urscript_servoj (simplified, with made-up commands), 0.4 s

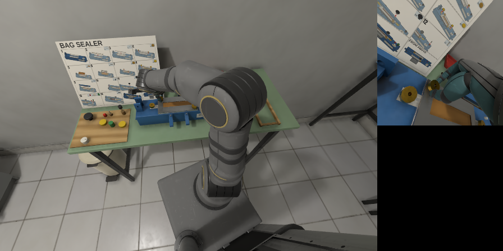R joints 25 8 42 115 -50 44 81, 490 42 872, 0 0 -100, 84 -54 0, 9, tips 12 24 104, 13 54 105, 5 37 53. Torso joints 415. Base. Head -25 57. Camera 2 129 1374, 49 -23 -84, -42 -91 0
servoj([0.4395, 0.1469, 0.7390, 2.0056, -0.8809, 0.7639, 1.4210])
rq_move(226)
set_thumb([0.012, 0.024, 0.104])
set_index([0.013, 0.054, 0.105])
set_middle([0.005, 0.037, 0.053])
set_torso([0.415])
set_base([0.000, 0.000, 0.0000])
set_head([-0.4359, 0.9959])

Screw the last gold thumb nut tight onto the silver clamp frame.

servoj([0.4356, 0.1483, 0.7399, 2.0044, -0.8842, 0.7670, 1.4275])
rq_move(208)
set_thumb([0.010, 0.019, 0.104])
set_index([0.014, 0.060, 0.105])
set_middle([0.005, 0.037, 0.054])
